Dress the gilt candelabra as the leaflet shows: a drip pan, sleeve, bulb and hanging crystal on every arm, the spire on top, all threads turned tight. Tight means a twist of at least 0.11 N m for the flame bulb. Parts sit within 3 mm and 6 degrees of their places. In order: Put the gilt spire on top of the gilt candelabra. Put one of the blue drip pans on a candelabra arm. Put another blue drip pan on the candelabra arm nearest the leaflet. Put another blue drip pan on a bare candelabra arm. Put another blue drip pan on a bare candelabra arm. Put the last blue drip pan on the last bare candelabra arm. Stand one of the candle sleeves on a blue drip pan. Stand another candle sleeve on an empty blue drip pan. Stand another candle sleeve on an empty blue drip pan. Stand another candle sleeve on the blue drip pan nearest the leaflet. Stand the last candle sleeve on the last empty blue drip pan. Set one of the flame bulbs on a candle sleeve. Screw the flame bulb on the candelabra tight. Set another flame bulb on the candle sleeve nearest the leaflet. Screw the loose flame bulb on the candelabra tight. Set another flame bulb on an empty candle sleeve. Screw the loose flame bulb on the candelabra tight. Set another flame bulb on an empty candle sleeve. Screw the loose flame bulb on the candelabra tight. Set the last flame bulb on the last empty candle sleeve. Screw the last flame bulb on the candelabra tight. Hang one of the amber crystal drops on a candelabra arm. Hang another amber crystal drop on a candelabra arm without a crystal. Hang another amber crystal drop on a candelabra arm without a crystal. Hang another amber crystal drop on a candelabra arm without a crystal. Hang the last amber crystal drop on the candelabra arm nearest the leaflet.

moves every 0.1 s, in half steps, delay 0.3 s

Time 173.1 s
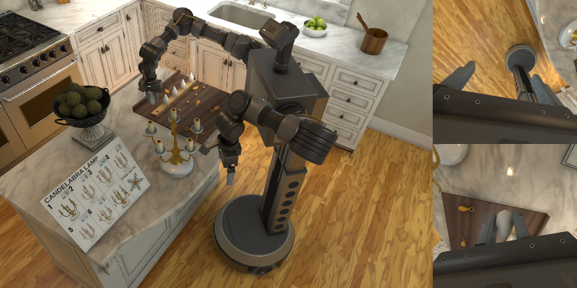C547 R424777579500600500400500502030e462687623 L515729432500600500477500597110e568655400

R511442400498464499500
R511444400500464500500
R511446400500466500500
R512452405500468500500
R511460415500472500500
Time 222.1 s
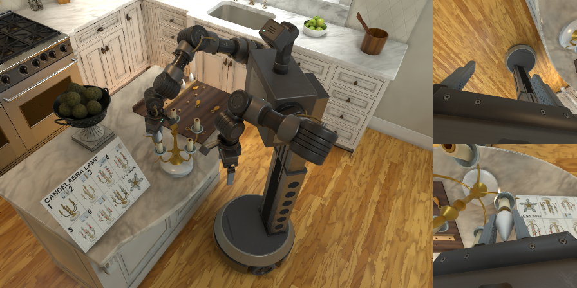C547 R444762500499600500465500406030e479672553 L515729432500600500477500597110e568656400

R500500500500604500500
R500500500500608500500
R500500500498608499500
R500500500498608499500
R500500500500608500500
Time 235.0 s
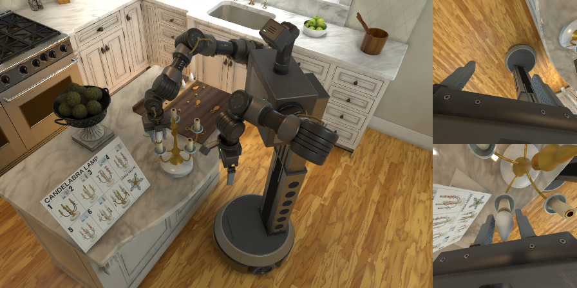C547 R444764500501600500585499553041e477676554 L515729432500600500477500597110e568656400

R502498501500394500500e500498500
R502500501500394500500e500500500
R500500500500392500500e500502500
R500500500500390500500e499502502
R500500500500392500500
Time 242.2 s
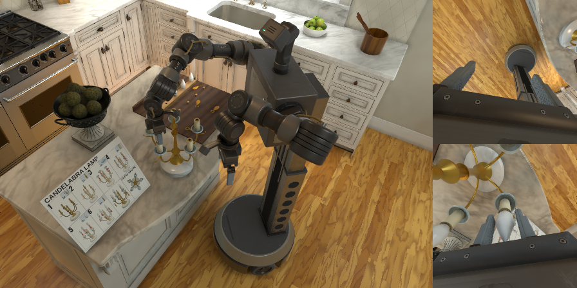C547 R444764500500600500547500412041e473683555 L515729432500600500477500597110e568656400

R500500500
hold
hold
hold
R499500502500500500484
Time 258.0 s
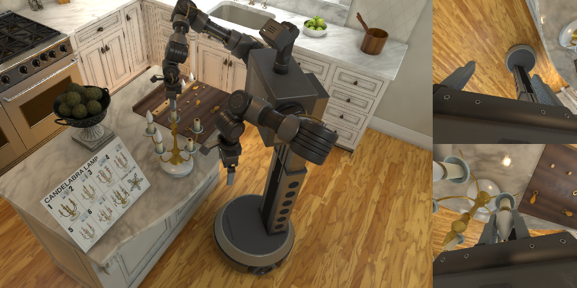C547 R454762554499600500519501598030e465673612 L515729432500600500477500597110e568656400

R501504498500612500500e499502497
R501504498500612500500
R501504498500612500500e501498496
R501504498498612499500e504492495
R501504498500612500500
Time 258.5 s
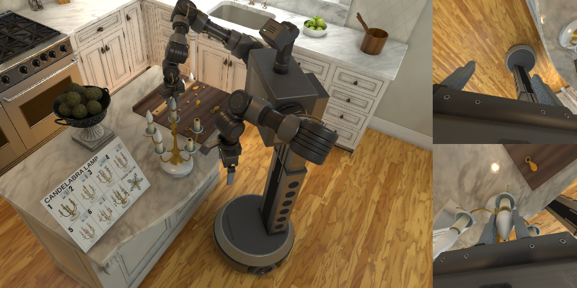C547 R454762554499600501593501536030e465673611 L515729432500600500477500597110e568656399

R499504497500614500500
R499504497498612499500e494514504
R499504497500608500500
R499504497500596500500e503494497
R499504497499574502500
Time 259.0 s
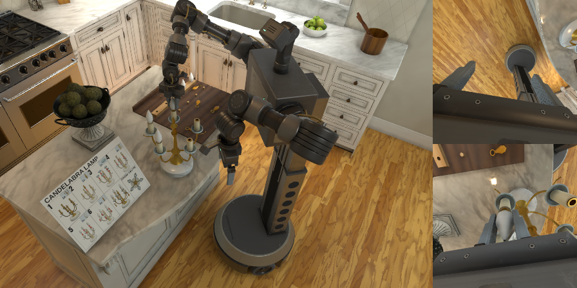C547 R454762554500600501580500440030e465673611 L515729432500600500477500597110e568656400

R499504497499542502500
hold
hold
hold
R499504497500500500511
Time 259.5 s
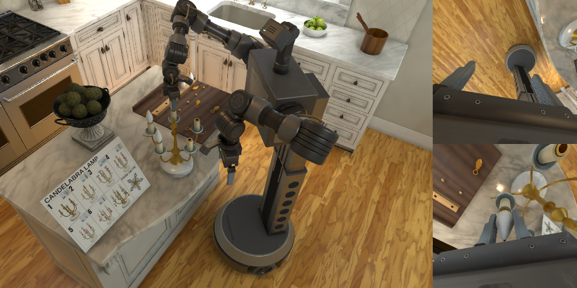C547 R454762554500600501538501407030e465673611 L515729432500600500477500597110e568656400

hold
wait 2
R500500500
hold
R501498503500486500500e504492501
R500498500500460500500
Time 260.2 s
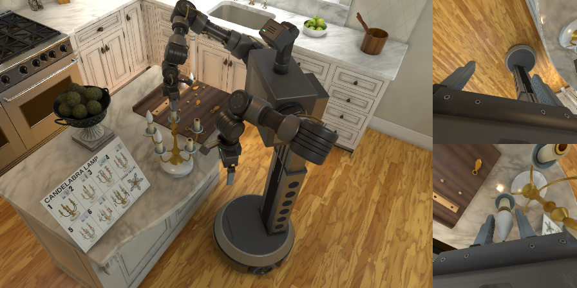C547 R454762553500600501538501407041e465673610 L515729432500600500477500597110e568656400

R500500500500430500500
R500500500500406500500e505488498
R500500500500392500500
R500500500500388500500e508484496
R500500500500386500500
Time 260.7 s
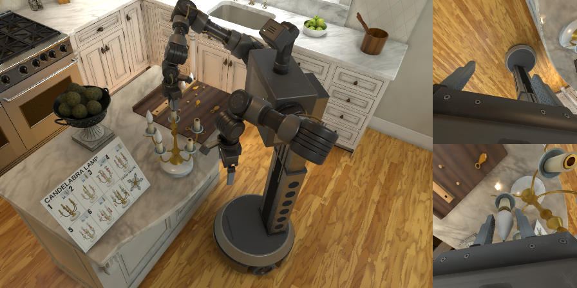C547 R454762554500600501569501427041e466671610 L515729432500600500477500597110e568656400

R500498500500386500500
R502500501500386500500e508486496
R500500500500386500500
R500500500500386500500
R500500500500388500500e508486494
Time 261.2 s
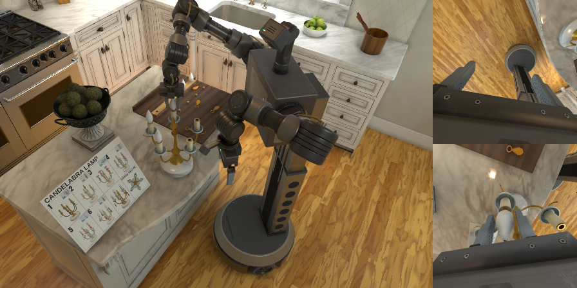C547 R454762553499600500598500521041e468668609 L515729432500600500477500597110e568656400

R499500502500386500500
R499498502500388500500
R500498500500388500500e508486494
R500500500500386500500
R503500499500386500500
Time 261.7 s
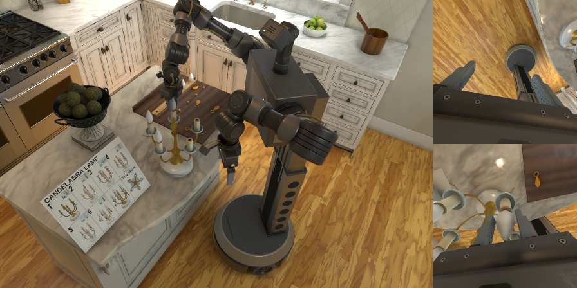C547 R454762554500600500532500595041e470664608 L515729432500600500477500597110e568656400

R500500500500388500500e497504503
R500500500500388500500
R499500502500388500500
R500500500500386500500e499500502
R500500500500388500500
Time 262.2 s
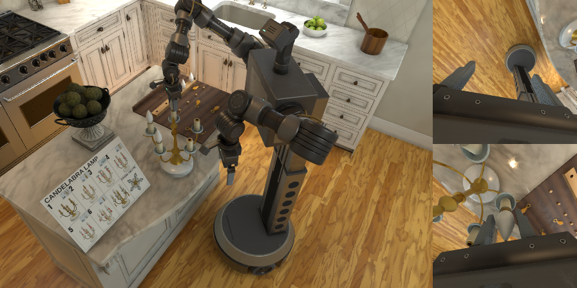C547 R454762553500600500435500576041e470663607 L515729432500600500477500597110e568656400

R500500500500386500500
R500500500500386500500
R502500501500388500500e496506505
R502500501500388500500
R499500502500386500500
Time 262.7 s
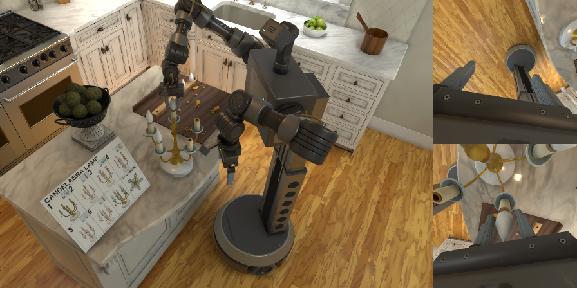C547 R454762554500600500402500482041e471662606 L515729432500600500477500597110e568656400

R499500502500386500500
R500498500501398498500
R501498498500414500500
R500500500500442500500
R502502501500474500500
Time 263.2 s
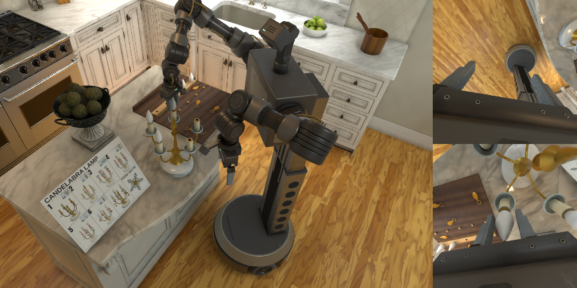C547 R454762554501600500473500404041e471662606 L515729432500600500477500597110e568656400

R500500500500494500500
hold
hold
R500500500500500500484
hold
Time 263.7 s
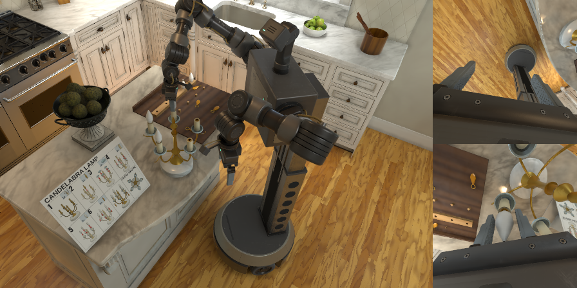C547 R454762554500600500498500400041e472661606 L515729432500600500477500597110e568656400

hold
hold
hold
hold
R500500500500504500500
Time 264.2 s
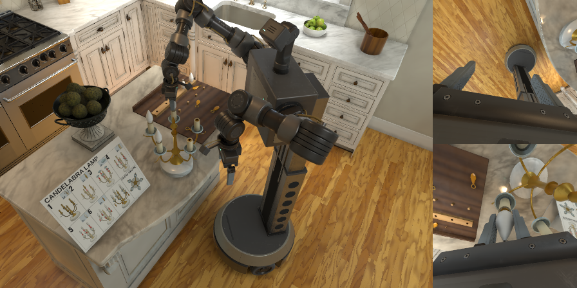C547 R454762554500600500499500400030e472661605 L515729432500600500477500597110e568656400

R500500500500528500500
R500500500500556500500e499502502
R501500498500584500500
R501500498500602500500
R501500498500610500500
R501500498500612500500
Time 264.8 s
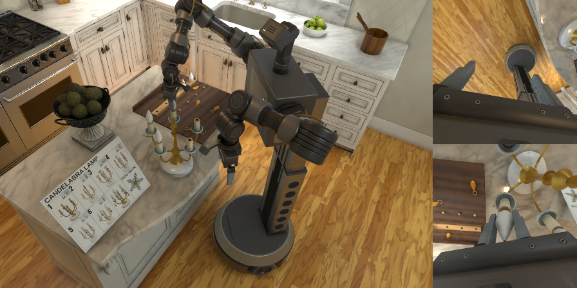C547 R454762554501600500453501412030e471662606 L515729432500600500477500597110e568656400

R501500498500612500500e493510508
R501500498500614500500
R501500498500614500500
R501500498500614500500
R501500498500614500500e495510507
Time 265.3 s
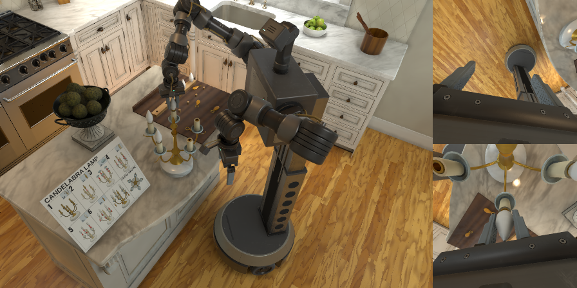C547 R454762554501600500401501484030e469665608 L515729432500600500477500597110e568655399

R501500498499612502500
R499500497499614502500
R499500497500612500500
R499500497500612500500e495510502
R498500499500614500500
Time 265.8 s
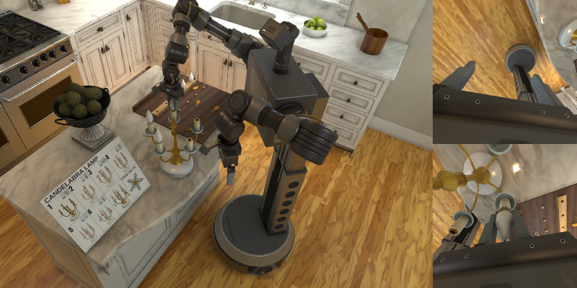C547 R454762554500600500436500577030e467669610 L515729432500600500477500597110e568656400

R498500499500614500500
R498500499500614500500e495510502
R498500499500612500500
R498500499499614502500
R500500500500614500500e501498498
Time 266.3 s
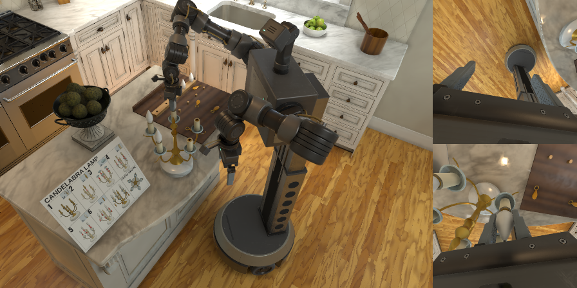C547 R454763554500600500543500590030e466672611 L515729432500600500477500597110e568656400

R500500500500612500500e506486494
R500500500500612500500
R500500500500612500500
R500500500500612500500e498504499
R500500500500612500500e504490495
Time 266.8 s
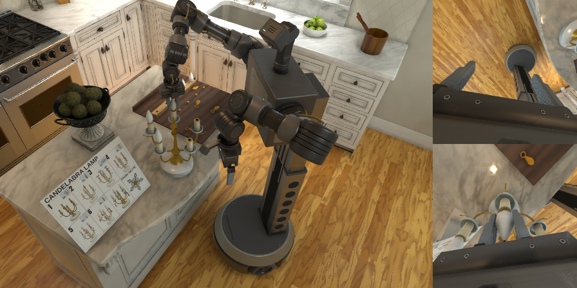C547 R454763554500600500598500519030e465673611 L515729432500600500477500597110e568656400

R500500500500612500500e503492497
R500500500500610500500
R500500500500596500500
R500500500500572500500
R500500500500542500500
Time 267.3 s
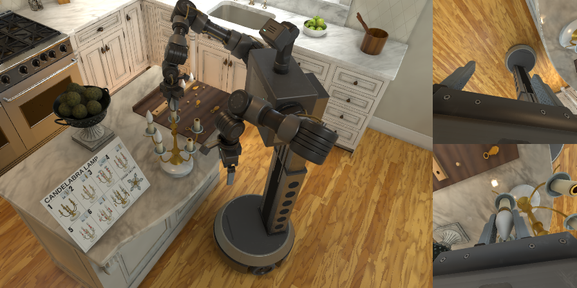C547 R454763554500600501560500420030e465673611 L515729432500600500477500597110e568656400

hold
hold
hold
R500500500500500500511
hold
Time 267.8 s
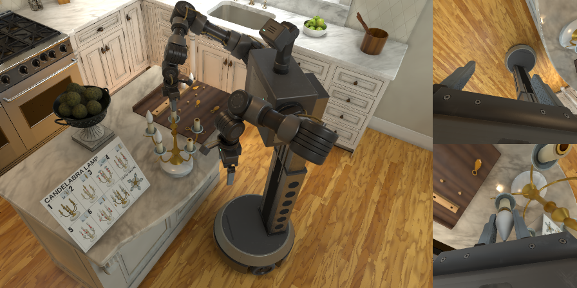C547 R454763554501600500538500408030e464675611 L515729432500600500477500597110e568656400

hold
hold
R500500500500484500500e503492497
R500500500500458500500
R502498501500430500500
R502498501500406500500
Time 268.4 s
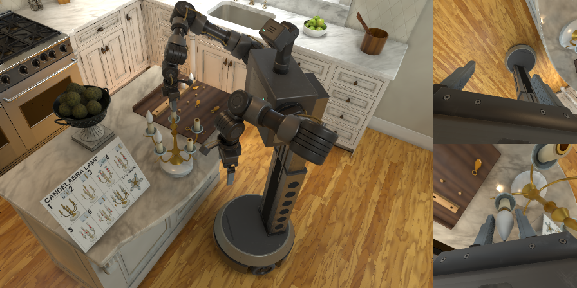C547 R454763554500600500546500411041e465674611 L515729432500600500477500597110e568656400

R500500500500392500500e508484496
R500500500500388500500
R500500500500388500500
R500500500500388500500e506486496
R500500500500388500500
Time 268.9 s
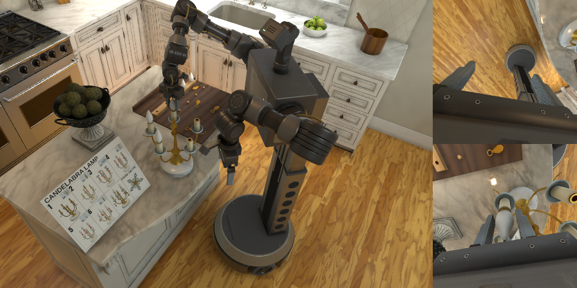C547 R454763553500600500598500481041e466671610 L515729432500600500477500597110e568656400

R500500500500388500500
R500500500500388500500e508486496
R500498500500388500500
R502498501500388500500
R500500500499386502500e508486496
